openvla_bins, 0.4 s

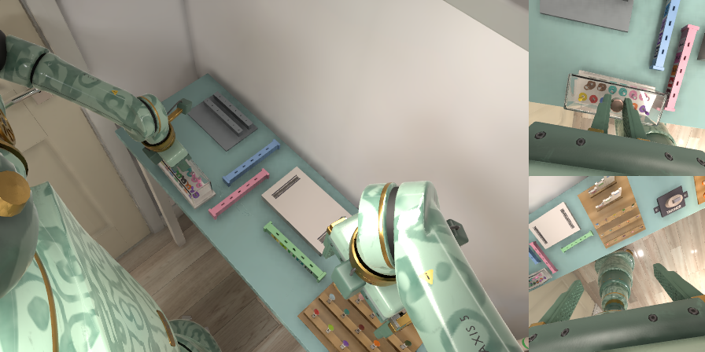R 122 149 568, -1 50 86, 48 76 -43, 110. L -195 -32 997, 15 38 91, 64 67 -38, 19. Base. Camera 932, 1 -50 -87

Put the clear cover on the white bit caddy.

128 128 128 128 128 128 255 128 128 129 128 128 128 115 128 128 128
